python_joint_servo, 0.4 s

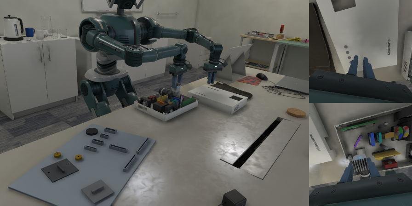R joints 80 1 -85 83 -100 93 83, 420 83 112, -1 1 -100, -3 -100 -1, 38. L joints 84 55 -90 87 87 -85 6, 509 332 104, 1 1 -100, -44 -90 -1, 16. Torso joints 332. Base. Camera 1170 -1067 578, -57 72 -40, 77 64 7
right.servo_j([1.392, 0.011, -1.477, 1.441, -1.753, 1.628, 1.446])
right.gripper.move(0.038)
left.servo_j([1.474, 0.962, -1.574, 1.516, 1.511, -1.481, 0.103])
left.gripper.move(0.016)
torso.move(0.332)
base.move(0.000, 0.000, 0.000)

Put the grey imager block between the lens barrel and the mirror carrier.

right.servo_j([1.375, 0.015, -1.497, 1.443, -1.776, 1.609, 1.446])
right.gripper.move(0.034)
left.servo_j([1.474, 0.962, -1.574, 1.515, 1.511, -1.481, 0.102])
